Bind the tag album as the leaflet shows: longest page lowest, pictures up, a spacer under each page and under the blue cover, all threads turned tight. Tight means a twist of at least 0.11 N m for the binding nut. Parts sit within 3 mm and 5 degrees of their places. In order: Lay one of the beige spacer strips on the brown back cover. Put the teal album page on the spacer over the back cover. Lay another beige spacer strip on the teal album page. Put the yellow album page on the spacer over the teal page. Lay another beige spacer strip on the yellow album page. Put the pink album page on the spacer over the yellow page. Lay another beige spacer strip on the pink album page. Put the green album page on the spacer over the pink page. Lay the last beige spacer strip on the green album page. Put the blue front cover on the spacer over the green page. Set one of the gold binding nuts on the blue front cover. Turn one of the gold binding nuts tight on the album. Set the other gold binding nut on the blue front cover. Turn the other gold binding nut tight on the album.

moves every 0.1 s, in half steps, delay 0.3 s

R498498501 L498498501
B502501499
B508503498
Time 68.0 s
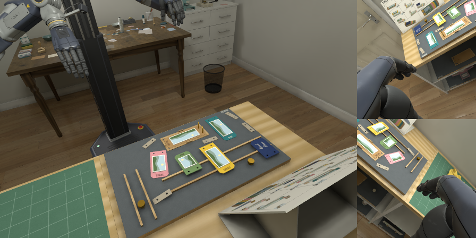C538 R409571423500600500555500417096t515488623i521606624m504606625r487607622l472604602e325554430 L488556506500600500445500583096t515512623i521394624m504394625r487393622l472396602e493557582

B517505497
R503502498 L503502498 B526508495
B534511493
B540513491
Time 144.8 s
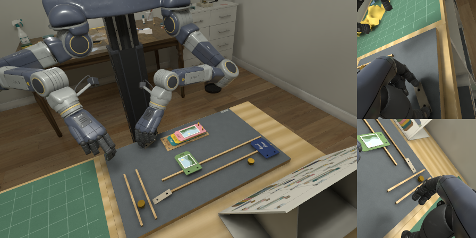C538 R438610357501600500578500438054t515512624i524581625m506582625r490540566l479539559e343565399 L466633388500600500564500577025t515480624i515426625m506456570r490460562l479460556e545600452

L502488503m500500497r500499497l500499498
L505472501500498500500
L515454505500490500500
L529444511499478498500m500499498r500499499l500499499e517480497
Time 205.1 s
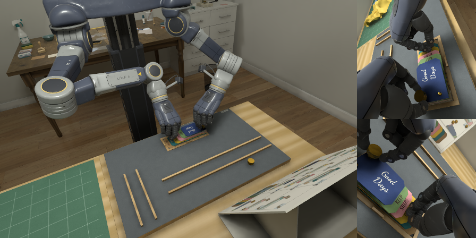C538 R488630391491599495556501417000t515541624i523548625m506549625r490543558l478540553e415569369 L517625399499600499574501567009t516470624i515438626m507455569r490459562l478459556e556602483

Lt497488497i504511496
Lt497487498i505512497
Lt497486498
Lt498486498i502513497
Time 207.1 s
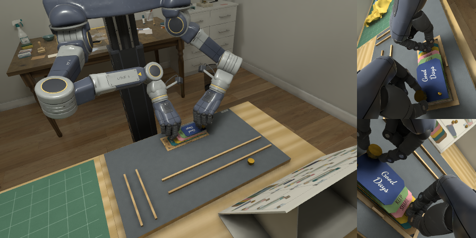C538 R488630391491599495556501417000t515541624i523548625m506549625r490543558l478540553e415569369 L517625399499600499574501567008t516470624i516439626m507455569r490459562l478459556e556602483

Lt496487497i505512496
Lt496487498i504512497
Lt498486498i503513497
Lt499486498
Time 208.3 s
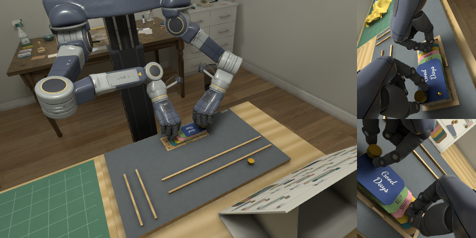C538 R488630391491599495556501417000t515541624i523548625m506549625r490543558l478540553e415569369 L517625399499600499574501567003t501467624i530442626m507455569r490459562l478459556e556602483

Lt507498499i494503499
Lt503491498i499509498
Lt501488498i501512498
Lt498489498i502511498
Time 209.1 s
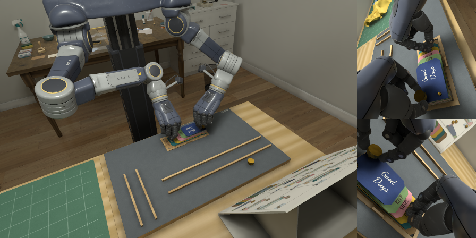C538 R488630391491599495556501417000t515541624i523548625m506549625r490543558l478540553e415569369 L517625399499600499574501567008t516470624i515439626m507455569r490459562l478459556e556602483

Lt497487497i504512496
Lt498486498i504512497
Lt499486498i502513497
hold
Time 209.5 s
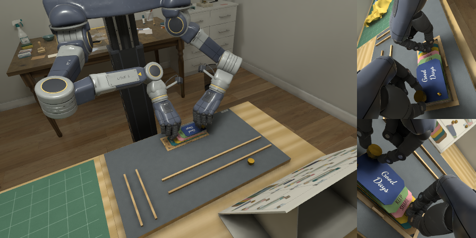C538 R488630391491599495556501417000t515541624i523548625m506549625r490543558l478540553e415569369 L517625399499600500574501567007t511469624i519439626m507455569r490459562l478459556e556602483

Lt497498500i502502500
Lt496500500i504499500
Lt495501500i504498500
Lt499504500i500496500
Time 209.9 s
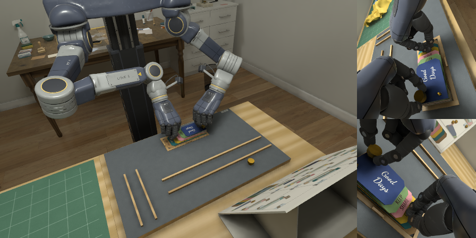C538 R488630391491599495556501417000t515541624i523548625m506549625r490543558l478540553e415569369 L517625399499600499574501567002t505466624i526443626m507455569r490459562l478459556e556602483

Lt506507500i494494500
Lt513507500i488493500
Lt514505500i488495500
Lt509500499i492500499
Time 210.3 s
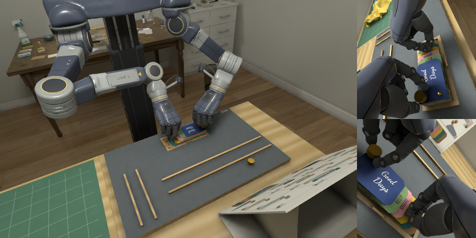C538 R488630391491599495556501417000t515541624i523548625m506549625r490543558l478540553e415569369 L517625399499600499574501567004t500467625i529441626m507455569r490459562l478459556e556602483

Lt505494499i498507499
Lt502489498i501512498
Lt501488498i502512498
Lt498490498
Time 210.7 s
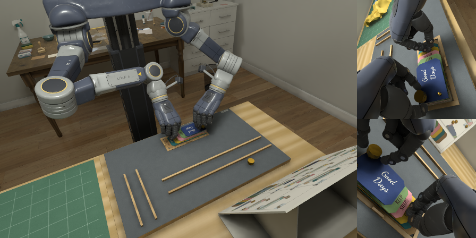C538 R488630391491599495556501417000t515541624i523548625m506549625r490543558l478540553e415569369 L517625399499600499574501567013t515473625i516435626m507455569r490459562l478459556e556602483

Lt497490498i502511497
Lt497489497i503511496
Lt496488497
Lt497487497i504512496
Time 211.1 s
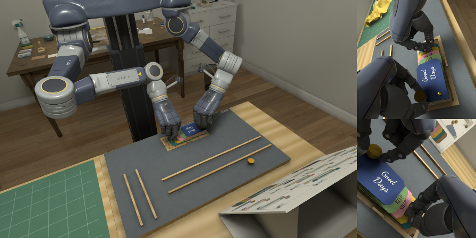C538 R488630391491599495556501417000t515541624i523548625m506549625r490543558l478540553e415569369 L517625399499600499574501567008t516470625i516439626m507455569r490459562l478459556e556602483

Lt497486498i504512497
Lt498486498i503513497
Lt500486498i501513497
hold
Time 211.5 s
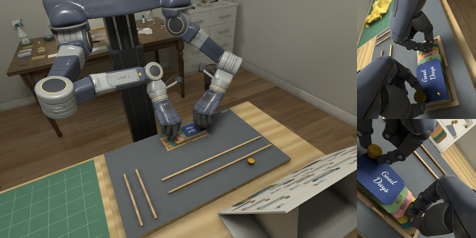C538 R488630391491599495556501417000t515541624i523548625m506549625r490543558l478540553e415569369 L517625399499600500574501567007t511469624i520440626m507455569r490459562l478459556e556602483

Lt496499500i502500500
Lt495502500i504498500
Lt497503500i502496500
Lt503506500i497494500
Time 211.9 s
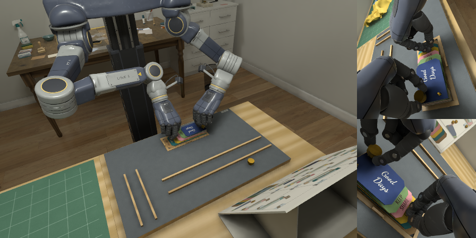C538 R488630391491599495556501417000t515541624i523548625m506549625r490543558l478540553e415569369 L517625399499600499574501567001t505465625i526443626m507455569r490459562l478459556e556602483

Lt510507500i490493500
Lt514506500i486494500
Lt512502499i490498499
Lt507497499i496504499
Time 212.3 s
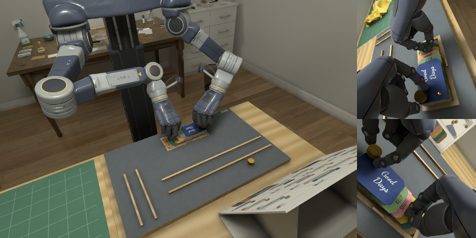C538 R488630391491599495556501417000t515541624i523548625m506549625r490543558l478540553e415569369 L517625399499600499574501567006t501468625i528440626m507455569r490459562l478459556e556602483

Lt502491498i500510498
Lt501488498i502513498
Lt498489498
Lt497490498i502511497
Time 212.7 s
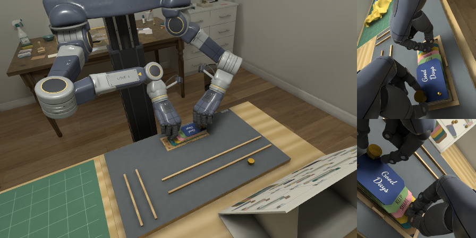C538 R488630391491599495556501417000t515541624i523548625m506549625r490543558l478540553e415569369 L517625399499600499574501567012t516472624i515436626m507455569r490459562l478459556e556602483

Lt497489497i503511496
Lt497489497
Lt496488497i504511496
Lt497487498i504512497
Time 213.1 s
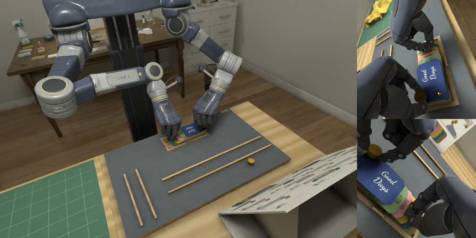C538 R488630391491599495556501417000t515541624i523548625m506549625r490543558l478540553e415569369 L517625399499600499574501567008t516470624i516439626m507455569r490459562l478459556e556602483

Lt497486498i503512497
Lt499486498i502513497
Lt501486498
Lt497498500i503502500
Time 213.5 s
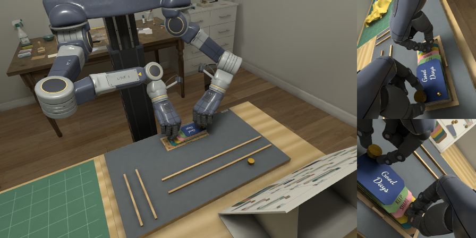C538 R488630391491599495556501417000t515541624i523548625m506549625r490543558l478540553e415569369 L517625399499600500574501567007t511469624i520440626m507455569r490459562l478459556e555602483

Lt495501500i503499500
Lt496503500i503498500
Lt500505500i499495500
Lt508507500i493493500
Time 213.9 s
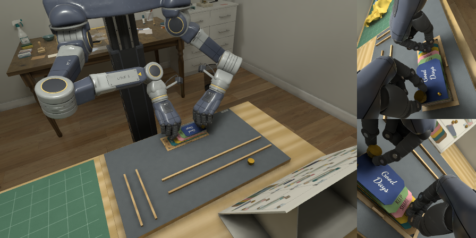C538 R488630391491599495556501417000t515541624i523548625m506549625r490543558l478540553e415569369 L517625399499600499574501567000t504465625i527443626m507455569r490459562l478459556e556602483

Lt514507500i488493500
Lt514505500i489496500
Lt508499499i493501499
Lt503492498i498508498
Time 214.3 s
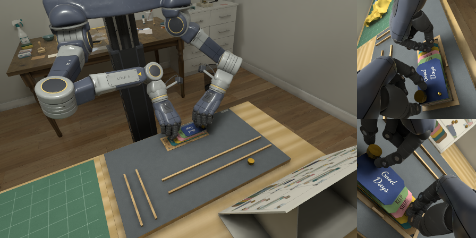C538 R488630391491599495556501417000t515541624i523548625m506549625r490543558l478540553e415569369 L517625399499600499574501567008t503470625i526438626m507455569r490459562l478459556e556602483

Lt501488498i501513498
Lt498489498i502512498
hold
Lt497489498i502511497
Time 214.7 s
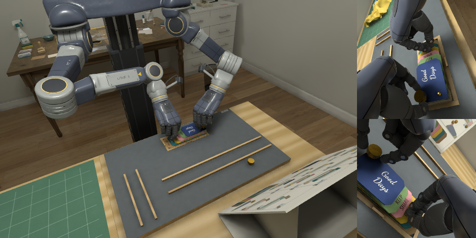C538 R488630391491599495556501417000t515541624i523548625m506549625r490543558l478540553e415569369 L517625399499600499574501567010t516471624i515437625m507455569r490459562l478459556e556602483

Lt497489497i503511496
Lt496488497i504511496
Lt496487497i504512496
Lt497486498i503512497
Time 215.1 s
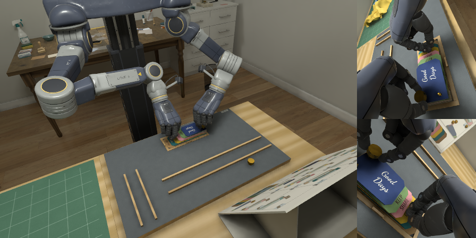C538 R488630391491599495556501417000t515541624i523548625m506549625r490543558l478540553e415569369 L517625399499600499574501567008t515470625i516439626m507455569r490459562l478459556e556602483

Lt499486498i502513497
Lt500486498i501513497
Lt496497500i503503500
Lt496499500i504500500
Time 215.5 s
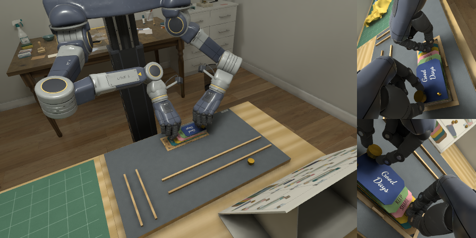C538 R488630391491599495556501417000t515541624i523548625m506549625r490543558l478540553e415569369 L517625399499600500574501567005t508468625i522441626m507455569r490459562l478459556e556602483

Lt495501499i504498499
Lt499503499i502497499
Lt505507500i496494500
Lt512508500i489493500
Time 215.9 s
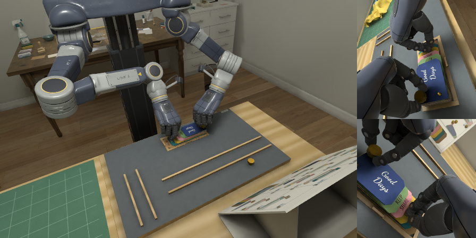C538 R488630391491599495556501417000t515541624i523548625m506549625r490543558l478540553e415569369 L517625399499600499574501567002t502466625i527443627m507455569r490459562l478459556e556602483

Lt514506500i486495500
Lt511501500i491499500
Lt505495499i496505499
Lt502489498i501511498
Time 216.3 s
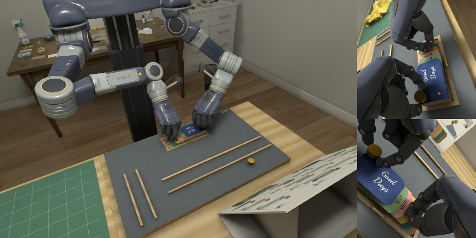C538 R488630391491599495556501417000t515541624i523548625m506549625r490543558l478540553e415569369 L517625399499600499574501567010t506471624i524437626m507455569r490459562l478459556e556602483

Lt501488498i502513498
Lt498490498i502511498
Lt497490498i502511497
Lt497489497i503511496
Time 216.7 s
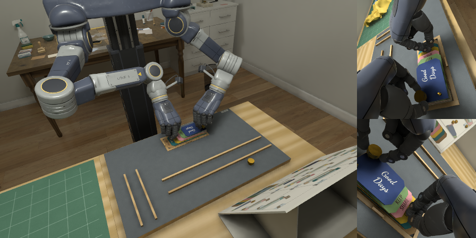C538 R488630391491599495556501417000t515541624i523548625m506549625r490543558l478540553e415569369 L517625399499600499574501567009t517470624i515438625m507455569r490459562l478459556e556602483

Lt496488497
Lt496487497i504511496
Lt497486498i504512497
Lt498486498
